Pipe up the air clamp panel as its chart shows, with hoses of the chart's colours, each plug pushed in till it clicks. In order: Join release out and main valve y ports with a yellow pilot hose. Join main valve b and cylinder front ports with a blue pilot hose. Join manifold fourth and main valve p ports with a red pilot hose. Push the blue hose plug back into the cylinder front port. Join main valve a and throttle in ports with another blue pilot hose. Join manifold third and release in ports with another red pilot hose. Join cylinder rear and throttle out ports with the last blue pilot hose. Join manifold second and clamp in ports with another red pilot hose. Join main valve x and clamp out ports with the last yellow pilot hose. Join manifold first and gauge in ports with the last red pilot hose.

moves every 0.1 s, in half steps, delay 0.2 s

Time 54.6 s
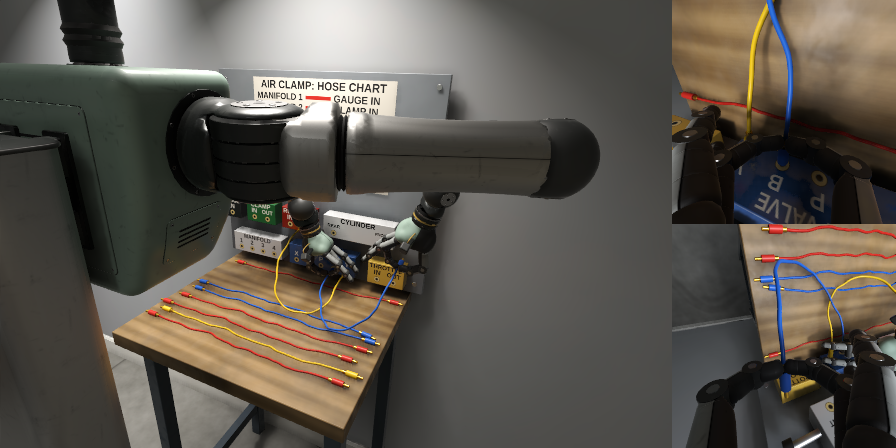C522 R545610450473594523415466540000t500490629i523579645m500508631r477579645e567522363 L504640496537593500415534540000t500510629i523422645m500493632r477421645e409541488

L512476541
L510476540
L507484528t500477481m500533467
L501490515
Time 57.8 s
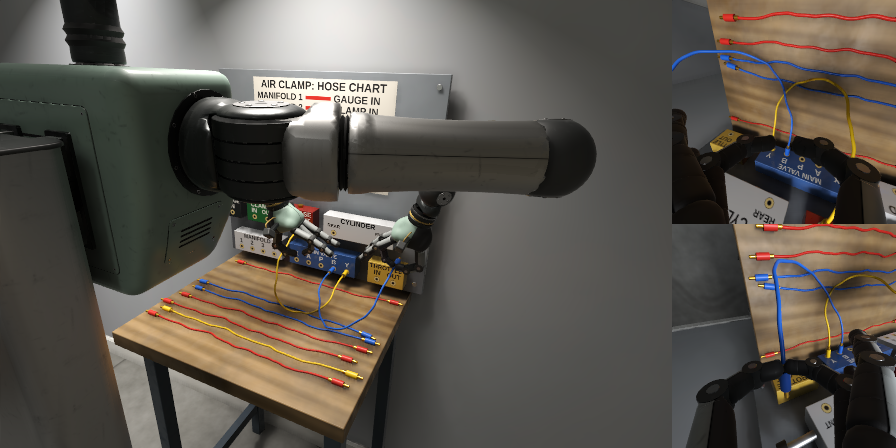C522 R542610453473594523415466540000t500490629i523579645m500508631r477579645e567522365 L482609466536593502414532540016t500517629i523398629m500484630r477399631e392524496

R461498530 L399508521499502512500
R460498532 L401510520501502511500
R463500533 L398510519501500511500
R471500533 L401508520501500511500
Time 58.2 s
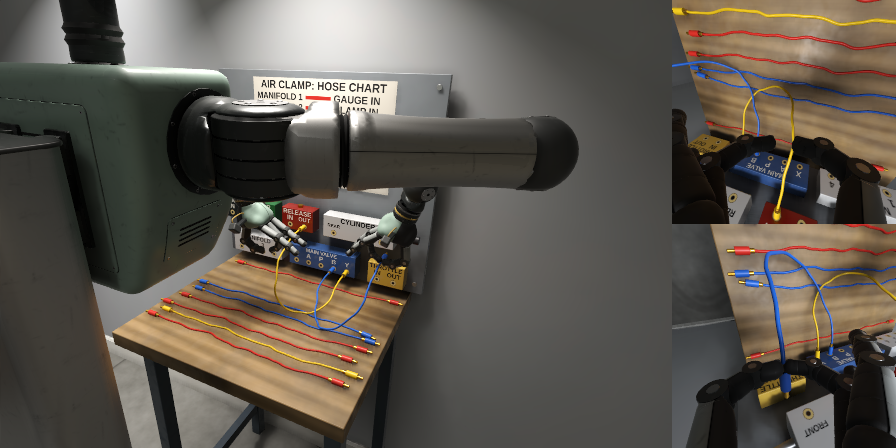C522 R534610459472594522415466539000t500490629i523579645m500508631r477579645e567522371 L460609470528596502412525541016t500517629i523398629m500484630r477399631e377521498

R480500534 L399508521499500512500e425492491
R489500532 L401510520499500512500
R498502529 L401510520502502513500
R505504524 L403510519502502513500
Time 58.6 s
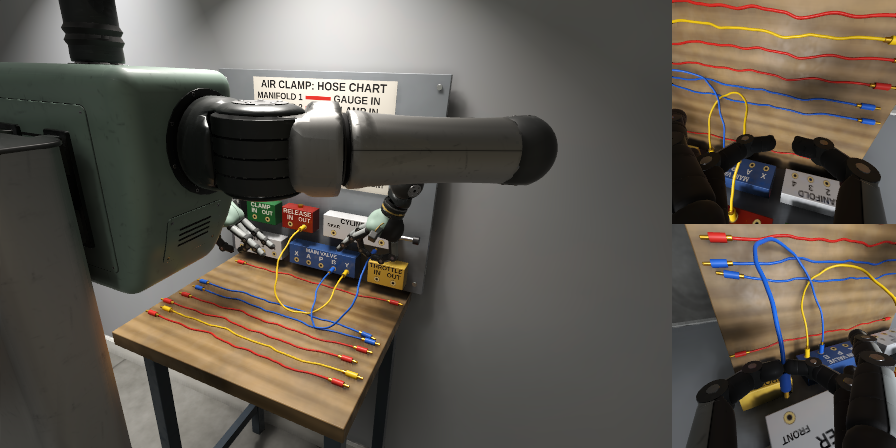C522 R529610467472594522415466539000t500490629i523579645m500508631r477579645e565523380 L438612475521598502411518541016t500517629i523398629m500484630r477399631e359520497

R508504523 L407508518501500511500
R509502520 L413508517500500509500
R508500516 L432506515501500506500
R506500513 L452504507501500506500e469494486
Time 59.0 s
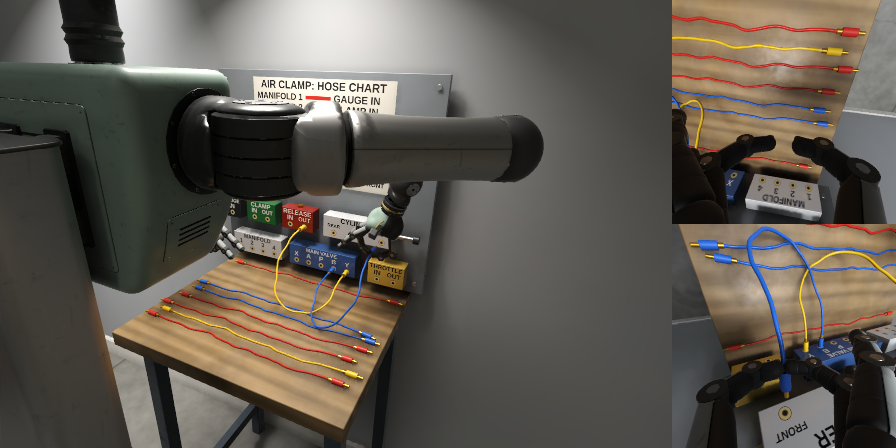C522 R530612473472594522415466539000t500490629i523579645m500508631r477579645e564524386 L417614479513599503410511542016t500517629i523398629m500484630r477399631e341520493

R503500507 L475500503
hold
hold
hold
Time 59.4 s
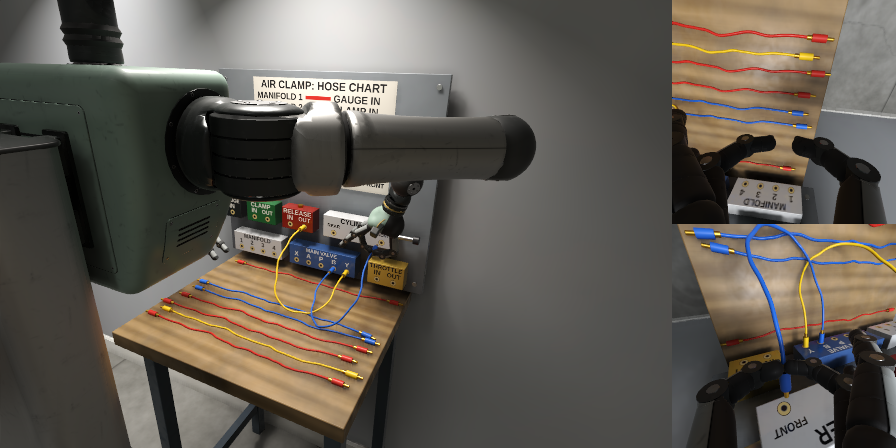C522 R532612475473594522415466539000t500490629i523579645m500508631r477579645e563524388 L409615481510599503410508542016t500517629i523398629m500484630r477399631e333520489

hold
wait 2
L499500498
R501500497 L501500497
hold
